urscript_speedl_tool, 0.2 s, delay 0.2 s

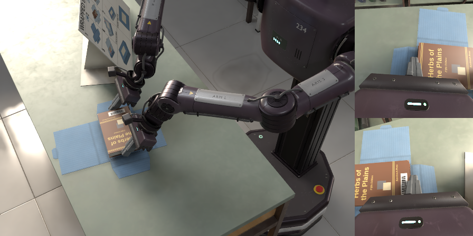R -242 1178 969, -59 79 -19, -32 -1 95, 0. L -183 1177 791, -57 79 -21, -33 1 94, 0. Base. Camera 1213, -2 79 62, 100 2 0

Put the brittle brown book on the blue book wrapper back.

speedl(in_tool([-0.017, 0.000, 0.031, 0.00, 0.00, 0.00]), a=5) # right
rq_move(255) # right
speedl(in_tool([-0.020, 0.001, 0.026, 0.00, 0.00, 0.00]), a=5) # left
rq_move(254) # left
set_base([0.000, 0.000, 0.00])
